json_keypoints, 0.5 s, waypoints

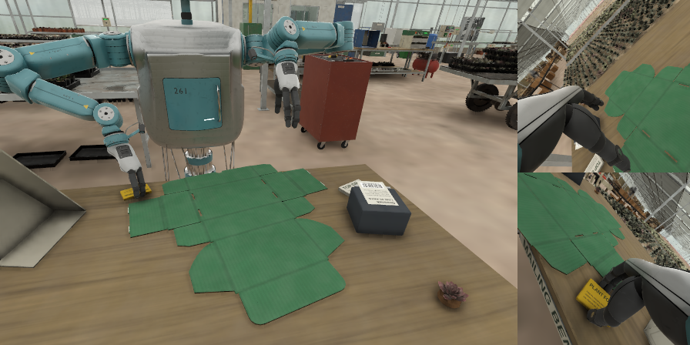R 399 -191 836, 0 0 -100, 92 39 0, 46, tips 15 16 124, 21 76 125, 4 77 125. L 460 236 1063, 0 0 -100, -100 0 0, 96, tips 15 12 123, 21 -106 124, 4 -106 125. Base. Camera 1139 -2 1287, -84 22 -49, 23 97 3
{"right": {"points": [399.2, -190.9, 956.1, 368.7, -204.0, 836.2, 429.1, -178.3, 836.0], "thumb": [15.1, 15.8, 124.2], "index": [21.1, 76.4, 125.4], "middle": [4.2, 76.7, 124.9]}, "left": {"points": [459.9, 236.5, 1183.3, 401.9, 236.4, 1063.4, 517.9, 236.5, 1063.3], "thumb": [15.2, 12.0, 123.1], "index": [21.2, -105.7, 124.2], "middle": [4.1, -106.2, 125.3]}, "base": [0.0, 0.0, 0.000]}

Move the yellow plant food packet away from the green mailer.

{"right": {"points": [399.6, -196.9, 977.1, 379.2, -205.2, 857.2, 419.2, -189.0, 857.0], "thumb": [16.1, 29.8, 122.2], "index": [20.4, 65.8, 123.4], "middle": [4.2, 70.5, 123.7]}, "left": {"points": [460.0, 236.5, 1183.3, 402.0, 236.4, 1063.3, 518.0, 236.5, 1063.3]}, "base": [-0.1, 0.1, 0.000]}
